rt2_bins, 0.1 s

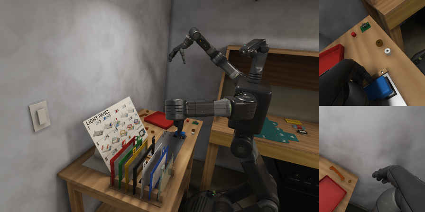R 520 -162 474, 0 0 -100, 100 0 0, 96, tips 15 -12 123, 21 106 124, 4 106 125, -13 107 122, -28 104 102. L 360 70 36, -11 15 -98, -9 98 16, 20, tips 15 -22 124, 15 -69 125, 6 -45 62, -10 -43 55, -22 -42 51. Base. Camera 31 1109 656, 40 -84 -37, -89 -45 6

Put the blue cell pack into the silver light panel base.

0 128 128 128 128 128 128 0 128 128 128 128 128 128 128 128 128 128 128 128 128 128 128 129 128 128 128 128 128 241 128 128 128 128 128 128 128 128 128 128 128 128 128 128 128 128 128 128
